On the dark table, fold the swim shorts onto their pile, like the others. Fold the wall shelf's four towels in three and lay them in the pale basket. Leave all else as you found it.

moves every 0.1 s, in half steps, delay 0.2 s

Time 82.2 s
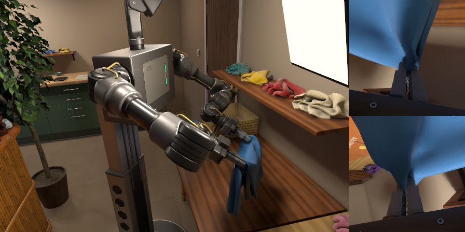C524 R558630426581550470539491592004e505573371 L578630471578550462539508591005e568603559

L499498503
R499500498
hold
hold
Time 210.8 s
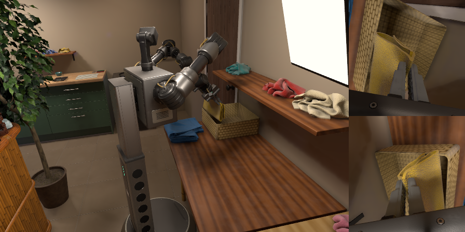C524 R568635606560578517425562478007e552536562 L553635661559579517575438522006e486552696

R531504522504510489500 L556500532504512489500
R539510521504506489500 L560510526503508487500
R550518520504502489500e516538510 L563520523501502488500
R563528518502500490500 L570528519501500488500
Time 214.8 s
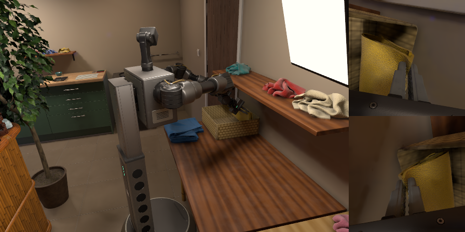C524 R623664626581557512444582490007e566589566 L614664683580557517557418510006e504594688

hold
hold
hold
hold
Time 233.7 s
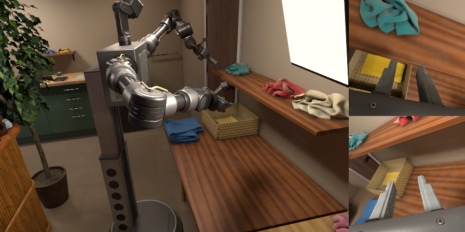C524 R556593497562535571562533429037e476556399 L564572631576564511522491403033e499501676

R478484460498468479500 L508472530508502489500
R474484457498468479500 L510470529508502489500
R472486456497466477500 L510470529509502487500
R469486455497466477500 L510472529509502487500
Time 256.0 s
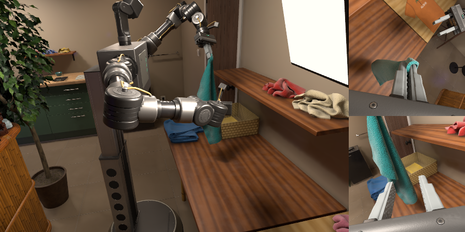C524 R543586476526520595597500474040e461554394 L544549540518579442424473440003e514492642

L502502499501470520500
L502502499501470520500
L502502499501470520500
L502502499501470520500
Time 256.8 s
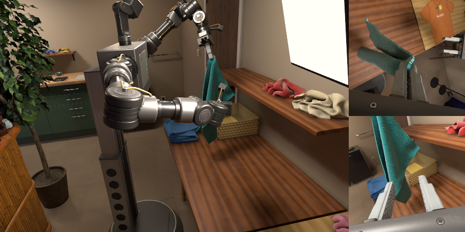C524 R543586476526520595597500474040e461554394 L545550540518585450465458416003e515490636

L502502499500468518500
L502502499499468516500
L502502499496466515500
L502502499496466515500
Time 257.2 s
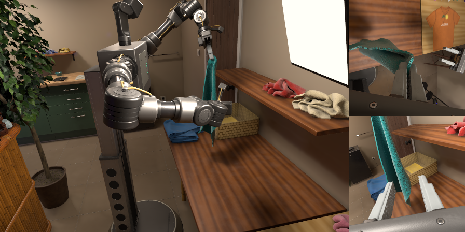C524 R543586476526520595597500474040e461554394 L545551539518587454489455411003e515490633

L502502499498466514500
L502502499497468513500
L504502498497468513500e498496487
L504502498498468514500
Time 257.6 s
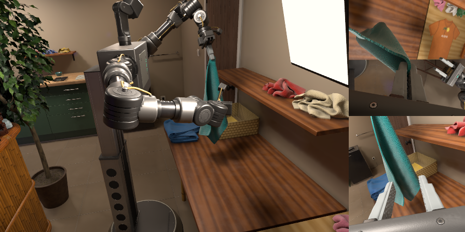C524 R543586477526520595597500474040e461554394 L546551539519588457514454412003e516490631

L502502499498466514500
L501502497496466515500
L502502499496466515500
L502502499498468514500
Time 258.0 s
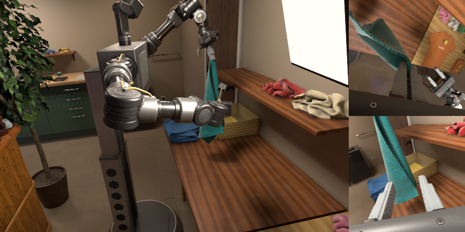C524 R543586476526520595597500474040e461554394 L546552539521589460538455419003e516490628

L502502499497468513500
L499502498497468513500
L500500500498466514500
L499500498498466514500
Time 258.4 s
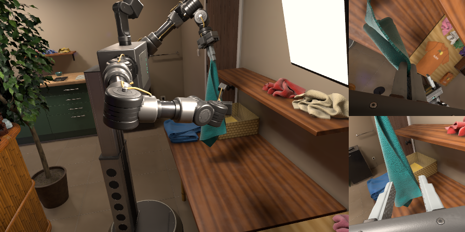C524 R543586477526520595597500474040e461554394 L547552538521590462559458431003e517490625

L501502497498466514500
L501504497496468515500
L502504499496468515500e500498491
L500502500497470513500
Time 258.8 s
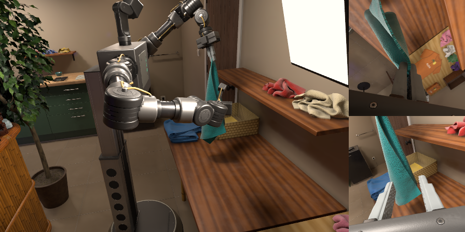C524 R543586476526520595597500474040e461554394 L547553538520592466577464448003e518490622

L500500500499480507500
hold
hold
hold
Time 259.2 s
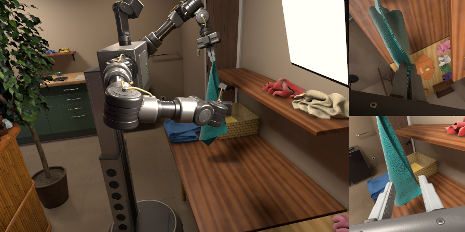C524 R543586476526520595597500474040e461554394 L547553538519593468587469463003e518490620

hold
L498498501498498501500
L498498501
L500500500500500500500
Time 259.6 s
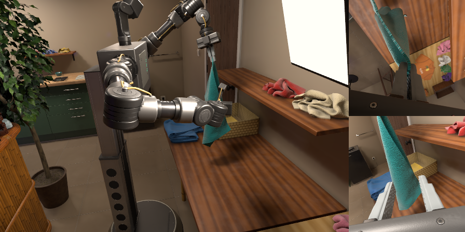C524 R543586476526520595597500474040e461554394 L547553538519593468587469463003e518490620

L500500500
hold
hold
hold
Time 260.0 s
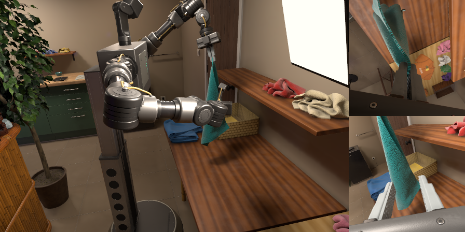C524 R543586477526520595597500474040e461554394 L547553538519593468588469463003e518490620

hold
hold
hold
hold
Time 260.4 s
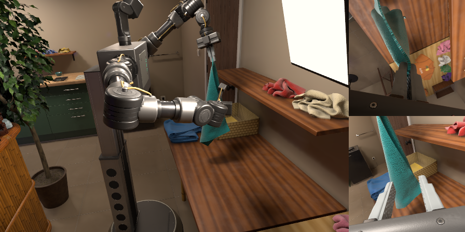C524 R543586476526520595597500474040e461554394 L547553538519593468588469463003e518490620

hold
hold
hold
hold
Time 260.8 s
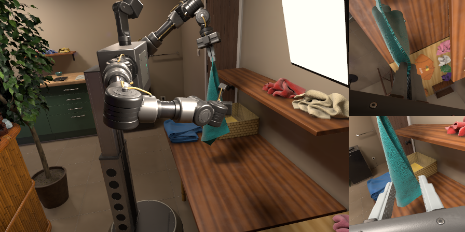C524 R543586476526520595597500474040e461554394 L547553538519593468588469463003e518490620

hold
hold
hold
hold
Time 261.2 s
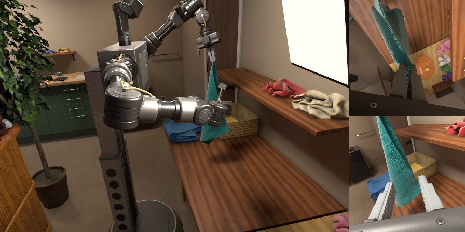C524 R543586476526520595597500474040e461554394 L547553538519593468588469463003e518490620

hold
hold
hold
hold
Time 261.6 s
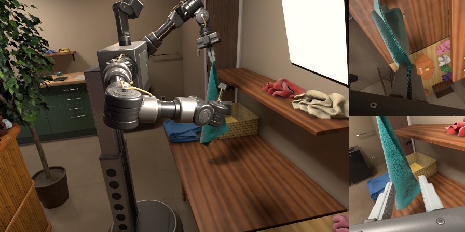C524 R543586476526520595597500474040e461554394 L547553538519593468588469463003e518490620

hold
hold
hold
hold
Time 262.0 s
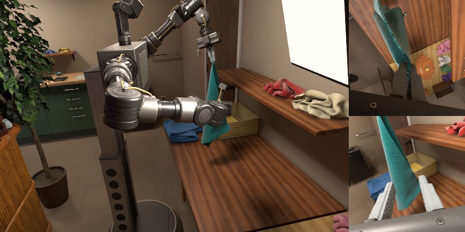C524 R543586476526520595597500474040e461554394 L547553538519593468588469463003e518490620

hold
hold
hold
hold
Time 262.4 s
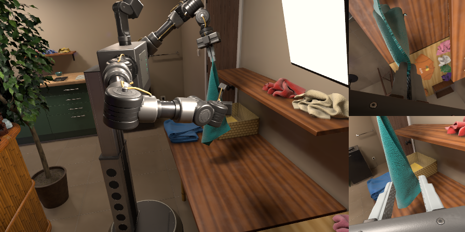C524 R543586476526520595597500474040e461554394 L547553538519593468588469463003e518490620

hold
hold
hold
hold
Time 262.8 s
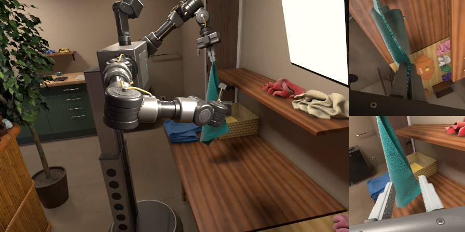C524 R543586476526520595597500474040e461554394 L547553538519593468588469463003e518490620

hold
hold
hold
hold
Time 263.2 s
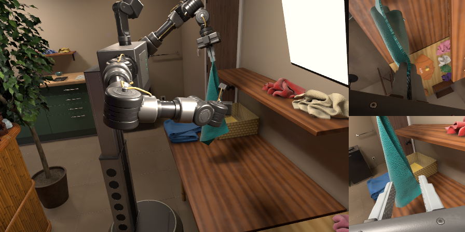C524 R543586476526520595597500474040e461554394 L547553538519593468588469463003e518490620

hold
hold
hold
hold
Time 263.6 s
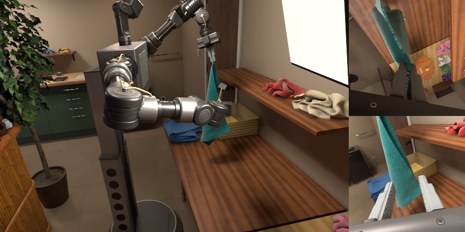C524 R543586476526520595597500474040e461554394 L547553538519593468588469463003e518490620

hold
hold
hold
hold
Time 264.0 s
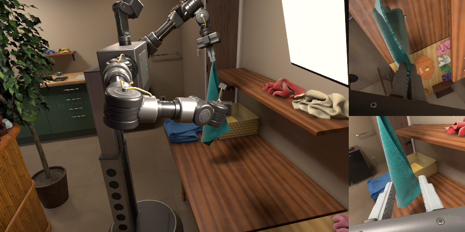C524 R543586476526520595597500474040e461554394 L547553538519593468588469463003e518490620

hold
hold
hold
hold
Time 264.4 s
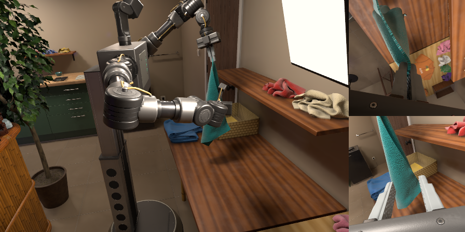C524 R543586476526520595597500474040e461554394 L547553538519593468588469463003e518490620

hold
hold
L498500501503514496500
L498500501505528493500
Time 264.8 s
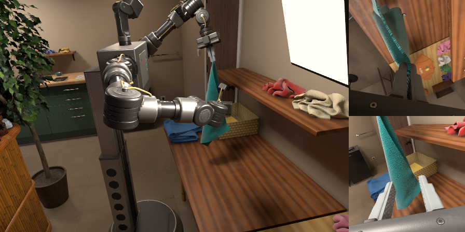C524 R543586476526520595597500474040e461554394 L547553538519593468588469463003e518490620

L498500501506536490500
L498500501508538489500
L498500501508538489500
L498500501508538489500
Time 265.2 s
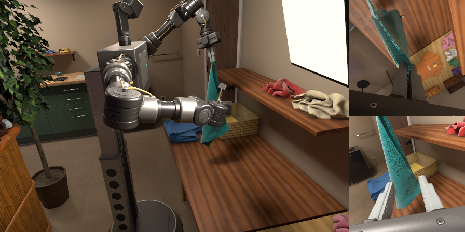C524 R543586476526520595597500474040e461554394 L547553538517593468577467446003e518490620

L498500501508538489500
L498500501508538489500
L498500501508538489500
L498500501508538489500
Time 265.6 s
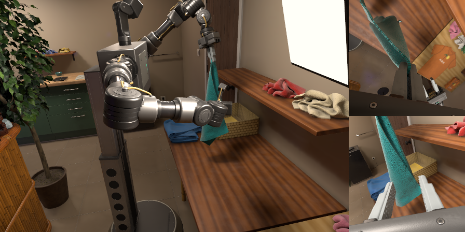C524 R543586476526520595597500474040e461554394 L546554538516594469558466426003e517489620

L498500501506538490500
L498500501506538490500
L498500501508536489500
L498500501508536489500
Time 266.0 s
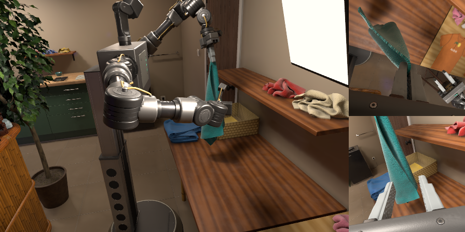C524 R543586476526520595597500474040e461554394 L546554538514594470534466412003e516488619

L498500501508538489500e488486493
L498502501508538489500
L498500501508538489500
L498500501506538490500
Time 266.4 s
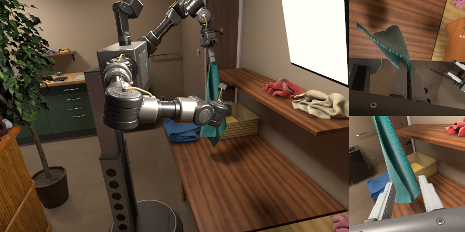C524 R543586476526520595597500474040e461554394 L546554538514595471508470405003e514486618

L498500501506538490500
L498502501505538491500
L498500501504538489500
L498500501504538489500
